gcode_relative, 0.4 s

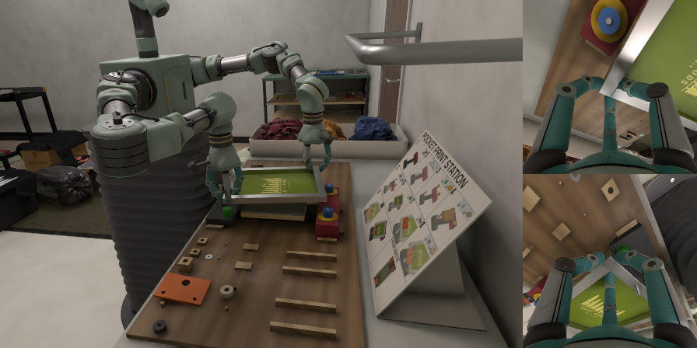R 337 -264 118, 1 -1 -100, -42 91 -1, 20, tips 0 -17 146, 15 9 146, -17 10 146. L 557 -27 116, 3 1 -100, -42 -91 -2, 21, tips 0 20 146, 17 -9 146, -14 -8 146. Base. Camera 620 -1028 521, -22 90 -39, 98 21 -6

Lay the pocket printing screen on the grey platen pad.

T1 G91 G1 X-8.3 Y-3.1 Z-5.8 A0.1 B-0.1 C-4.9 S5.3
T2 G91 G1 X8.4 Y-22.0 Z-4.8 A0.2 B-0.1 C-4.7 S6.1
T2 M100 (middle) -1.1 0.0 1.0
